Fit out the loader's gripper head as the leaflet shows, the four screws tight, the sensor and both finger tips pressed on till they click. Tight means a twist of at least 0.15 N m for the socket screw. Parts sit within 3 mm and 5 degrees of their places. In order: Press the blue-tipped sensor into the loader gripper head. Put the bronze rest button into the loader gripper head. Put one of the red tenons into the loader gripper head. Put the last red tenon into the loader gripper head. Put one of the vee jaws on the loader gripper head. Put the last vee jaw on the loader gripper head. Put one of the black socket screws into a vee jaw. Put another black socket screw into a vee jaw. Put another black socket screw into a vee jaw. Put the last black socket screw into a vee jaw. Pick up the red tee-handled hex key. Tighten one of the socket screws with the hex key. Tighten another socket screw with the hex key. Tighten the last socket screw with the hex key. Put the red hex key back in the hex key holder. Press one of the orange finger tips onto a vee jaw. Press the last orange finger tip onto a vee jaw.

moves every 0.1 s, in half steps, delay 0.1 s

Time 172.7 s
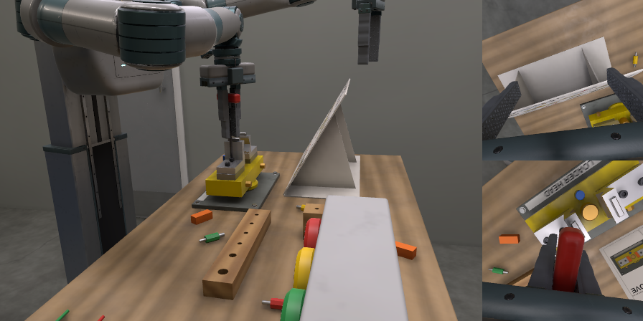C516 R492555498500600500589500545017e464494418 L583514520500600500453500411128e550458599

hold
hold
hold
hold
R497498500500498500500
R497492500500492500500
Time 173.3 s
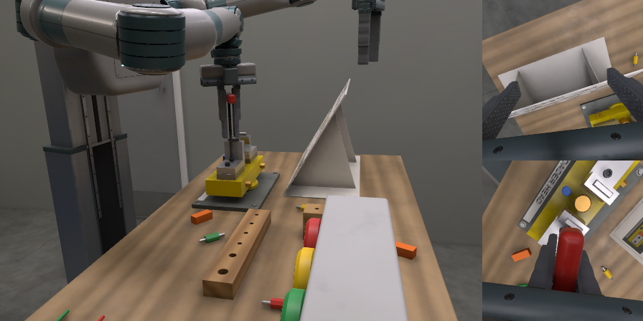C516 R492555498500600500598500521017e464495418 L583514520500600500453500411128e550458599

R497484500500478500500e502474497
R497482500500440500500e505442494
R497486500500398500500e503444492
R497492500500366500500e502460497
R497496500501352498500e498478496
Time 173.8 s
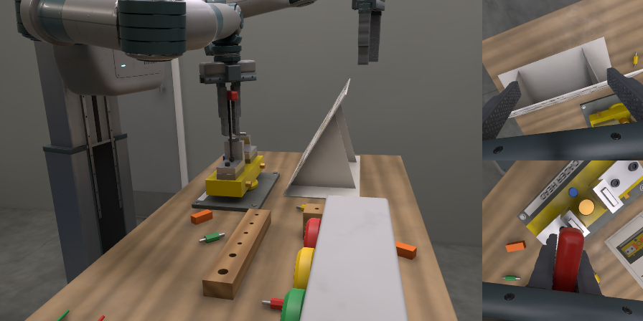C516 R492553498500600500589500545017e465489418 L583514520500600500453500411128e550458599

R497498500501348498500
R497498500501346498500
R497498500500344500500
R497498500500344500500
R497498500500344500500e500490500
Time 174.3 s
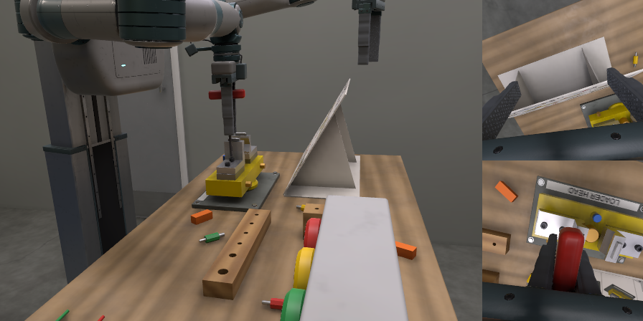C516 R492553498500600500498500600017e465485418 L583514520500600500453500411128e550458598

R497498500500344500500
R497498500500344500500
R497500500500344500500
R497498500500344500500e502486501
R498498499500344500500
